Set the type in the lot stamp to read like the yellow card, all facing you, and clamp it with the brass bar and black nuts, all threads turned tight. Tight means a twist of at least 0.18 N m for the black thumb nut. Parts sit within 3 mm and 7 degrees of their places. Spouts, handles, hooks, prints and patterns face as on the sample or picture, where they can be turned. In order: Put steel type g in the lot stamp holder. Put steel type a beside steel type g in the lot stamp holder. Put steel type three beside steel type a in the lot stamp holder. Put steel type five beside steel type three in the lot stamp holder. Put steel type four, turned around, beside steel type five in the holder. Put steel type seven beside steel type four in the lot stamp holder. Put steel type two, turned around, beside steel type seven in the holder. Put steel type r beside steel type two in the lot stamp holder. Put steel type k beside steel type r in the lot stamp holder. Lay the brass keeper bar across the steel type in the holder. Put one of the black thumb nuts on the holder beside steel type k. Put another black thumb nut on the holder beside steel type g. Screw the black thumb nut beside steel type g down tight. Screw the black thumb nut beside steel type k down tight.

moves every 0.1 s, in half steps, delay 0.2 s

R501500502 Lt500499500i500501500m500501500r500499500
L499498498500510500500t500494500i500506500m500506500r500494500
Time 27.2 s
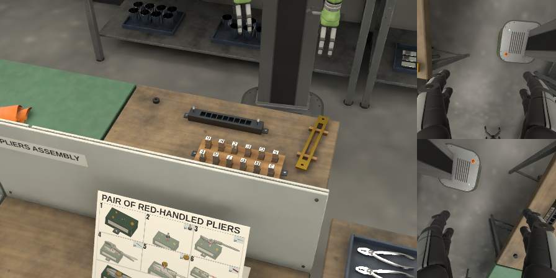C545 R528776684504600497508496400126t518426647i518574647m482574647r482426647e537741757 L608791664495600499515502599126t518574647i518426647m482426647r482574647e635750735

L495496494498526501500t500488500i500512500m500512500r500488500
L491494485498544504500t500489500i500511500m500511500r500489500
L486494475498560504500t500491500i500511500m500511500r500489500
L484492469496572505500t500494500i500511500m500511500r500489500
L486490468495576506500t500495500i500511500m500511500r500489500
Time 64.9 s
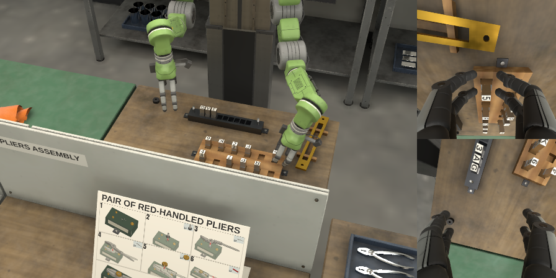C545 R460793595504600497505497400126t518426647i518574647m482574647r482426647e470758668 L555821543472596509469500405034t518525646i518475646m482475646r482525647e567768614

Lm500508500r500492500
hold
Lm500508498r500493498
Lm500512497r500490497
Lm500514495r500487495
Lm500516494r500484494
Lm500518492r500482492
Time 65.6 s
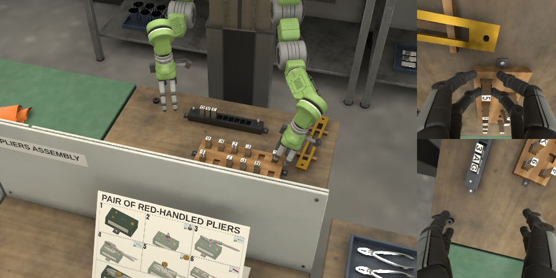C545 R460793595504600497505497400126t518426647i518574647m482574647r482426647e470758668 L555821543472595509469500405034t518525646i518475646m482486648r482515648e567768614

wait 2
L498470504
L493444511
L470442533
L445460563
L431478581
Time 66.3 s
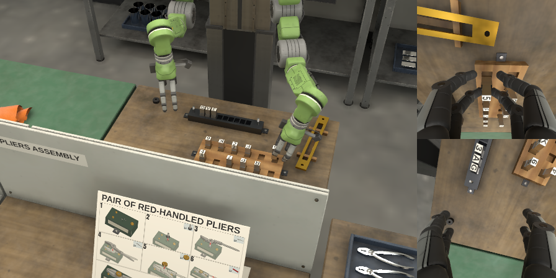C545 R460793595504600497505497400126t518426647i518574647m482574647r482426647e470758668 L554814544472596509469499405034t518525646i518475646m482487648r482514648e567766614

L426488585
L426494585
L426496585
L426498585
L426496585
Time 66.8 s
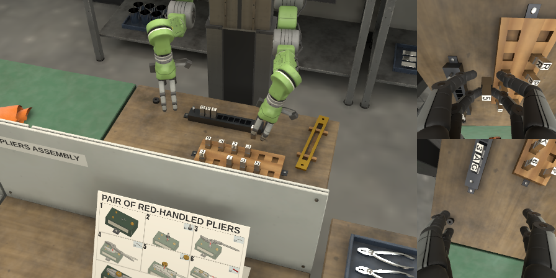C545 R460793595504600497505497400126t518426647i518574647m482574647r482426647e470758668 L534809567472596508469499405034t518525646i518475646m482487648r482514648e565768635

L426496585
L426496585
L433496580
L443498567
L458504547
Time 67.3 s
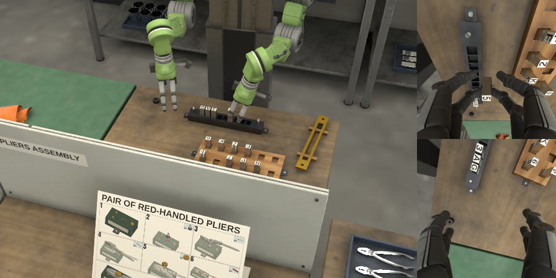C545 R460793595504600497505497400126t518426647i518574647m482574647r482426647e470758668 L516808587473596508469499405034t518525646i518475646m482487648r482514648e568771645

L473512531
L488514517
L495514509
L499512506
L500508503
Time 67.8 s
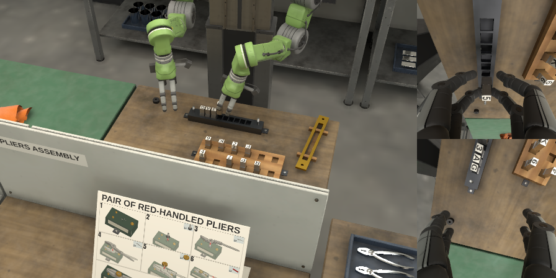C545 R460793595504600497505497400126t518426647i518574647m482574647r482426647e470758668 L509811596472596509469500405034t518525646i518475646m482487648r482514648e572773648

hold
hold
hold
L501506502
L501512502501500502500
L500514500
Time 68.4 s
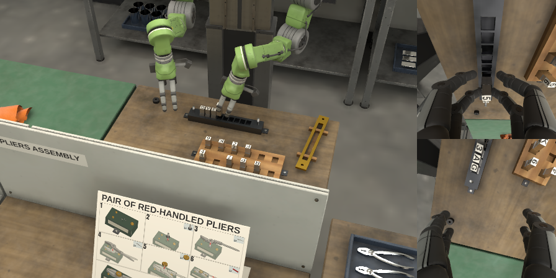C545 R460793595504600497505496400126t518426647i518574647m482574647r482426647e470758668 L508812597472596509469500405034t518525646i518475646m482487648r482514648e573774648

L500512500
L501510502
L501508502
L501508502
L501508502
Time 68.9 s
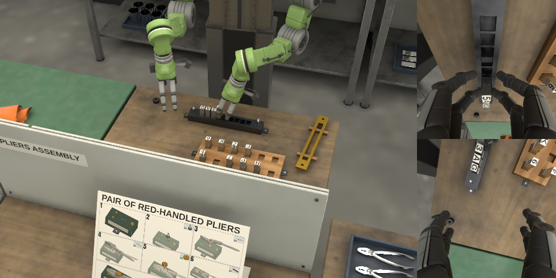C545 R460793595504600497505496400126t518426647i518574647m482574647r482426647e470758668 L508816597471595509469500405034t518525646i518475646m482487648r482514648e573775649

L501510502
L500510500
L501512502
L501512502
hold
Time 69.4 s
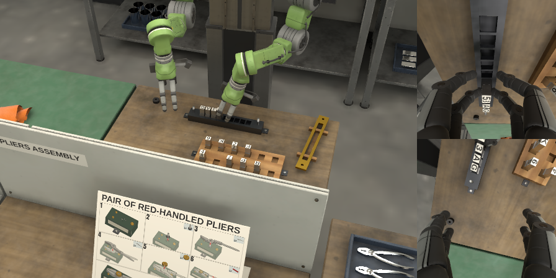C545 R460793595504600497505496400126t518426647i518574647m482574647r482426647e470758668 L508819597471595510469500405034t518525646i518475646m482487648r482514648e573776649

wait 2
Lm500489500r500511500
Lm500491499r500510499
Lm500492498r500510499
L500500500m500491500r500507500
Lm500495500r500502500
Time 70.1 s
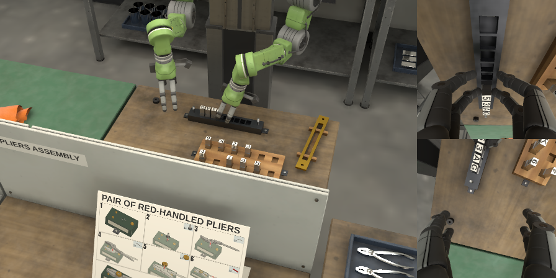C545 R460793595504600497505496400126t518426647i518574647m482574647r482426647e470758668 L508820597471595509469500405034t518525646i518475646m482481647r482520647e574776649

Lm500498501
L501500502r500499500
Lm500501500
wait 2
L498478497502492499500
L495458491505482496500
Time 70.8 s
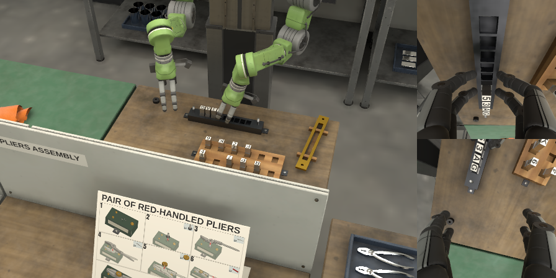C545 R460793595504600497505496400126t518426647i518574647m482574647r482426647e470758668 L508820597471595509469500405034t518525646i518475646m482475647r482525647e574776649

L490456480509462493500
L484466469514444489500
L479478463517434487500
L478488462517430487500
L479496460515428486500
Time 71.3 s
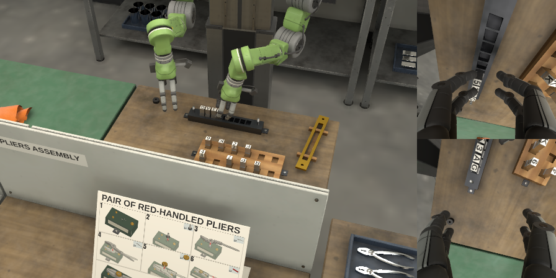C545 R460793595504600497505496400126t518426647i518574647m482574647r482426647e470758668 L506812592474596508501509400034t518525646i518475646m482475647r482525647e569775644

L479498460513426487500
L478500462513424487500
L479500460513422487500
L479498460511424489500
L479498460510424490500
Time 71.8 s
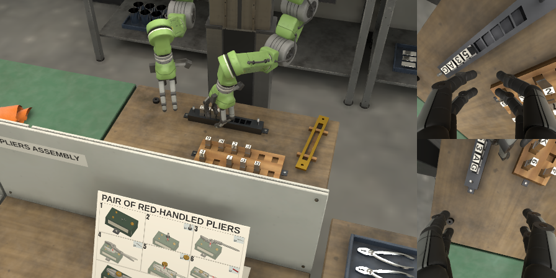C545 R460793595504600497505496400126t518426647i518574647m482574647r482426647e470758668 L500811581481598507564517425034t518525646i518475646m482475647r482525647e560776633

L479498460510422490500
L479498460507422489500
L479498460507422489500
L479498460505422491500
L479498460505424491500
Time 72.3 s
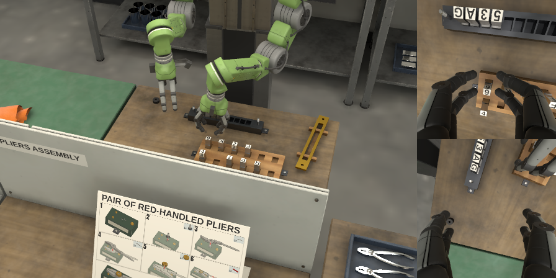C545 R459793595504600497505496400126t518426647i518574647m482574647r482426647e470758668 L494811570488599505598513487034t518525646i518475646m482475647r482525647e551776622

L478498462504424492500
L479498460503422490500
L479498460501422492500
L479500460501422492500
L481502462499424493500
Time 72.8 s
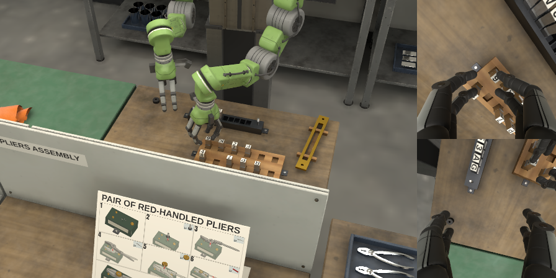C545 R459793595504600497505496400126t518426647i518574647m482574647r482426647e470758668 L488811558495600503580502560034t518525646i518475646m482475647r482525647e540774610

L483512465498428494500
L485524471496438495500
L491534482498458497500
L497534492500480500500
L500522500498494501500
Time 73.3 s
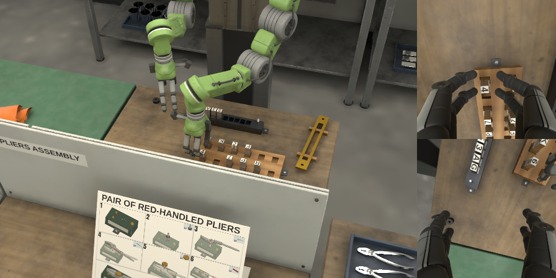C545 R459793595504600497505496400126t518426647i518574647m482574647r482426647e470758668 L484815549500600501536499593034t518525646i518475646m482475647r482525647e534772604

L501506502498498501500
hold
hold
hold
hold
Lm500511500r500489500
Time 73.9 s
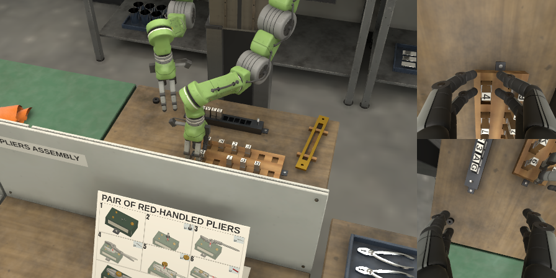C545 R459793595504600497505496400126t518426647i518574647m482574647r482426647e470758668 L483819549500600500531500595034t518525646i518475646m482475647r482525647e534773604

hold
Lm500511500r500489500
hold
Lm500506499r500493499
Lm500509498r500490498
Lm500512497r500487496
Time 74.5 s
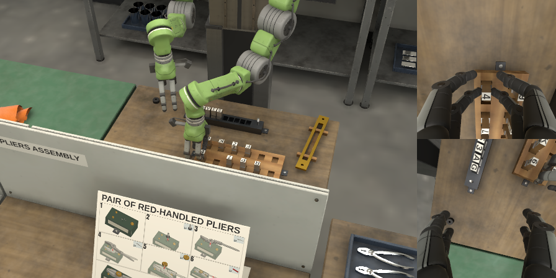C545 R459793595504600497505496400126t518426647i518574647m482574647r482426647e470758668 L483819549500600500531500595034t518525646i518475646m482485648r482515648e534773604

Lm500514495r500485495
Lm500517493r500483493
Lm500518492r500482492
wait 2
L502470503500502500500
L505442506500508500500
L512432516498532501500
L522442531500558500500
L526460540500574500500
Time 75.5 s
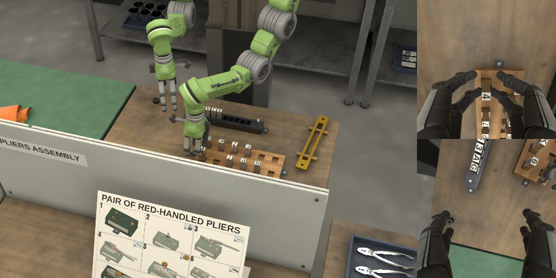C545 R459793595504600497505497400126t518426647i518574647m482574647r482426647e470758668 L484813549500600500533500594034t518525646i518475646m482486648r482514648e534771604

L527478542500578500500
L529492541502580499500
L528496539502578499500
L528498539499578498500
L526496540499578498500
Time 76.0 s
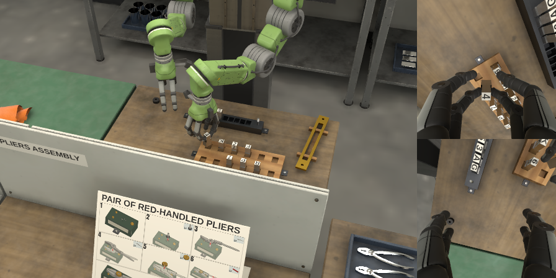C545 R459793595504600497505497400126t518426647i518574647m482574647r482426647e470758668 L491805559499600500586500551034t518525646i518475646m482486648r482514648e541769613

L527496542502578499500
L527496542502578499500
L528498539500578500500
L528496539500578500500
L528496539499578498500
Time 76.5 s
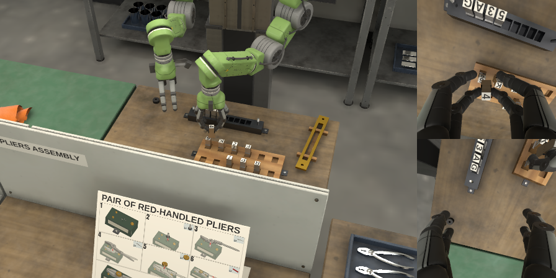C545 R459793595504600497505497400126t518426647i518574647m482574647r482426647e470758668 L497804568500600500599500490034t518525646i518475646m482486648r482514648e547768620

L527496542499578498500
L527498542500578500500
L526498540500578500500
L526496540500578497500
L526496540500578497500
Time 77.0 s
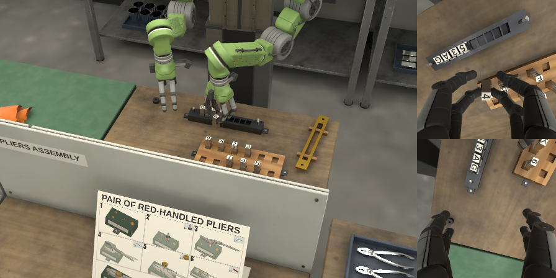C545 R459793595504600497505497400126t518426647i518574647m482574647r482426647e470758668 L504804579500600499568500427034t518525646i518475646m482486648r482514648e556766630

L528498539500578500500
L526500540500576500500
L524506537500570500500e536486533
L519516534500560500500
L512522526500540500500
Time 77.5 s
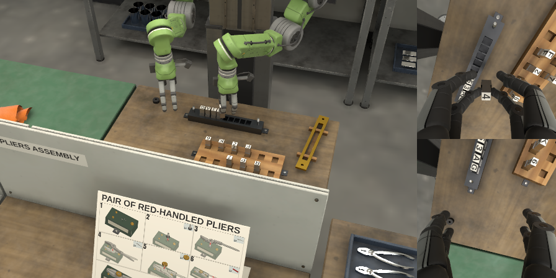C545 R460793595504600497505497400126t518426647i518574647m482574647r482426647e470758668 L511803589500600499504499400034t518525646i518475646m482486648r482514648e566762639

L505526516502522499500
L502522509502510499500
L501518504500504500500
L500512503
L500506503
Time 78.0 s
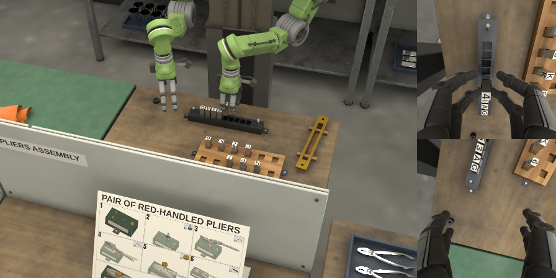C545 R460793595504600497505497400126t518426647i518574647m482574647r482426647e470758668 L514809595500600500470500405034t518525646i518475646m482486648r482514648e571763644

L500502503
hold
hold
hold
L501504502500502500500
L501512502499502498500
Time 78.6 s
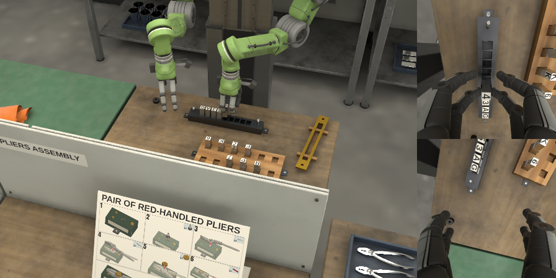C545 R460793595504600497505496400126t518426647i518574647m482574647r482426647e470758668 L514811595500600500470500405034t518525646i518475646m482486648r482514648e571763644

L500514500
L500512500
L500510503
L500508503
L500506500
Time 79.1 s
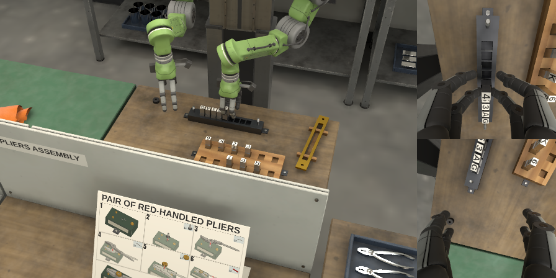C545 R460793595504600497505496400126t518426647i518574647m482574647r482426647e470758668 L514814595501600499469500405034t518525646i518475646m482486648r482514648e571764644

L500506500
L501508502
L501512502
L501512502
L501512502
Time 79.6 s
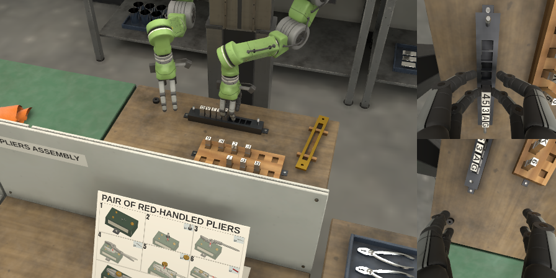C545 R460793595504600497505496400126t518426647i518574647m482574647r482426647e470758668 L514817595501600499469499405034t518525646i518475646m482486648r482514648e572766644

hold
L500502500
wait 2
Lm500490500r500510500
Lm500490499r500510499
Lm500491499r500509499
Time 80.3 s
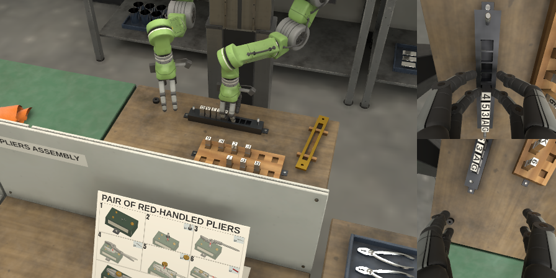C545 R460793595504600497505496400126t518426647i518574647m482574647r482426647e470758668 L513818595501600499469499405034t518525646i518475646m482486648r482514648e572766644

Lm500491500r500509500
Lm500496500r500504500
Lm500499500r500501500
hold
hold
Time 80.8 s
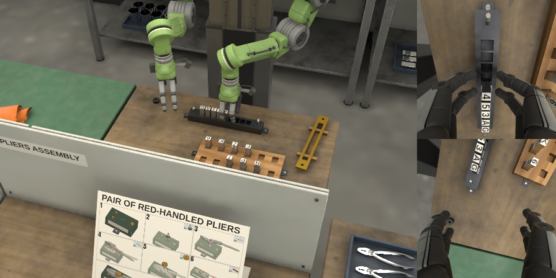C545 R460793595504600497505496400126t518426647i518574647m482574647r482426647e470758668 L514819595501600499469499405034t518525646i518475646m482474647r482526647e572767644

Lr500499500
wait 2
L502480499501500502500
L503462490501500504500
L503456465503500508500
L503464439504500512500
L504478416504500512500
L504494404504500512500
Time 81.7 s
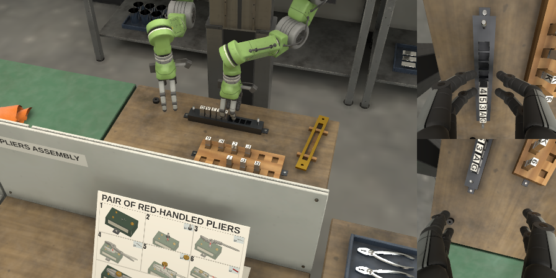C545 R460793595504600497505496400126t518426647i518574647m482574647r482426647e470758668 L514812590497600501469500405034t518525646i518475646m482475647r482525647e568764642

L504500398504500515500
L506502400504500515500
L507504401503500513500
L507504401501500514500
L507504401501500514500
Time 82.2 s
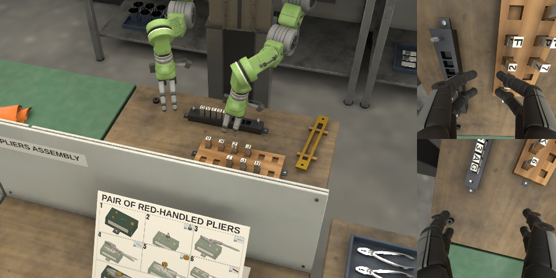C545 R459793595504600497505496400126t518426647i518574647m482574647r482426647e470758668 L514810564484599506469501405034t518525646i518475646m482475647r482525647e559764625

L507506404503500513500
L503522422503500513500
L501540446501500512500
L502544473
L501536492498498504500
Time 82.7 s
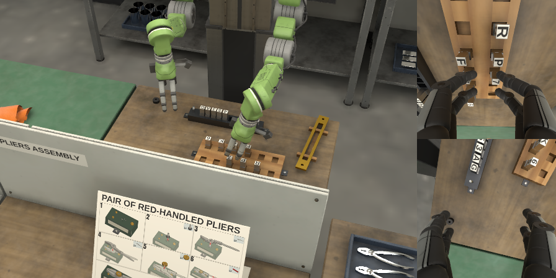C545 R460793595504600497505496400126t518426647i518574647m482574647r482426647e470758668 L515813542473596510469501405034t518525646i518475646m482475647r482525647e556763609

L500522503
hold
hold
hold
Lm500509500r500492500
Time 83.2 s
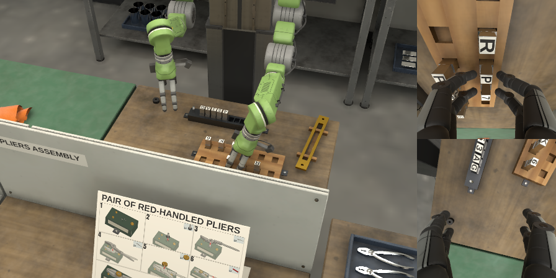C545 R460793595504600497505496400126t518426647i518574647m482574647r482426647e470758668 L515820538470595509469500405034t518525646i518475646m482475647r482525647e556765606

Lm500511500r500489500
Lm500511500r500488500
Lm500508500
Lm500506499r500495499
Lm500510498r500493498
